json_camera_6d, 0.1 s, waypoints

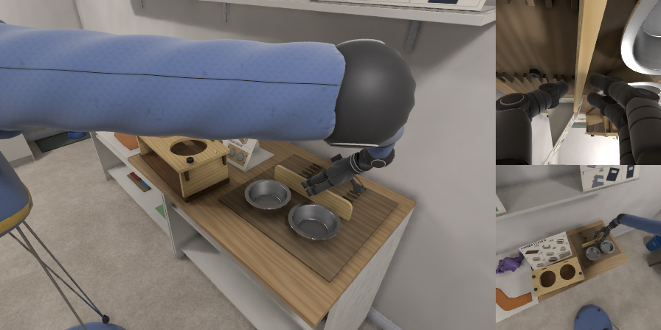R 226 64 975, -49 36 80, -71 37 -60, 28, tips 0 -26 176, 15 24 178, -15 24 178. Base. Camera 685, 0 -83 -56
{"arm": {"position": [0.226, 0.064, 0.975], "rotation": [0.512, 0.856, -0.075, -0.708, 0.371, -0.601], "gripper": 0.028, "thumb": [0.000, -0.026, 0.176], "index": [0.015, 0.024, 0.178], "middle": [-0.015, 0.024, 0.178]}, "base": [0.000, 0.000, 0.000]}

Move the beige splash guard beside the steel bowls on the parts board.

{"arm": {"position": [0.234, 0.040, 0.949], "rotation": [0.513, 0.854, -0.083, -0.707, 0.366, -0.605], "gripper": 0.028, "thumb": [0.000, -0.027, 0.176], "index": [0.015, 0.025, 0.178], "middle": [-0.015, 0.024, 0.178]}, "base": [0.000, 0.000, 0.001]}
